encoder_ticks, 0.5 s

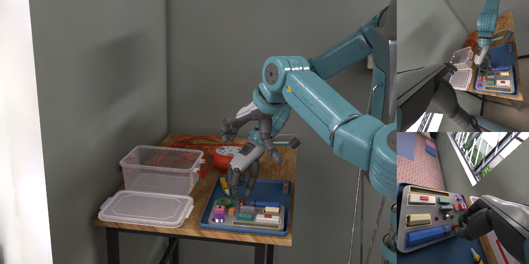R joints 59 20 -90 96 27 -51 45, 442 31 45, 2 2 -100, 71 70 3, 7, tips 15 31 124, 16 62 125, 6 42 72. L joints 32 58 -25 131 66 -74 6, 405 216 225, 0 0 -100, -71 71 0, 96, tips 15 36 106, 21 -129 107, 4 -130 108. Torso joints 323. Base. Camera 320 1250 598, 18 -94 -30, -98 -19 1
2725,2279,1026,3135,2360,1468,2559,7,15,31,124,16,62,125,6,42,72,2408,2711,1759,3543,2795,1207,2120,96,15,36,106,21,-129,107,4,-130,108,323,0,0,2048

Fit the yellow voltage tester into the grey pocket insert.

2716,2369,1095,3199,2332,1387,2651,10,15,29,124,15,64,126,6,43,75,2408,2711,1759,3543,2795,1207,2120,96,15,37,107,21,-129,107,4,-131,108,323,0,0,2048
